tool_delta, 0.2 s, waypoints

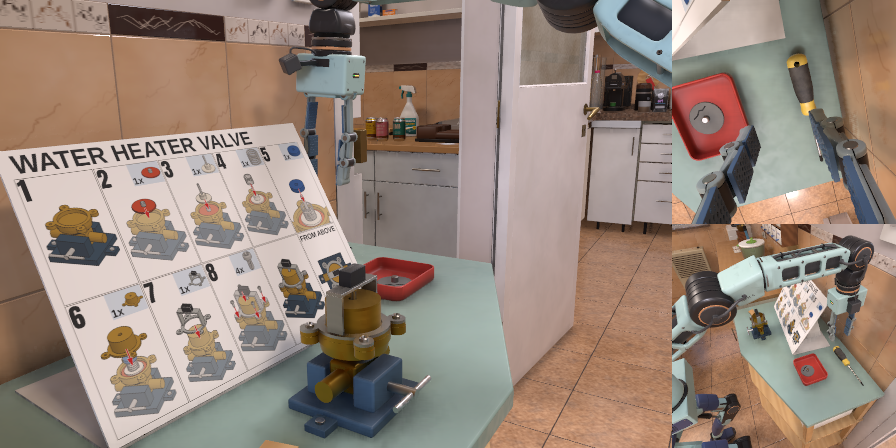R -19 133 954, -7 100 4, -83 -8 56, 52. Base. Camera 1157, -1 23 97, 100 3 0

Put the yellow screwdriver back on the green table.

R511496486503500500500 B500500500
